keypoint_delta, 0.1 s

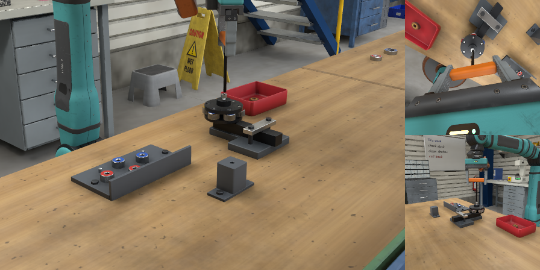R 55 276 1184, 0 100 0, 13 0 -99, 83. Camera 483, 1 38 93, 100 -1 0

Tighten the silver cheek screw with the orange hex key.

R499499501450500467547500532
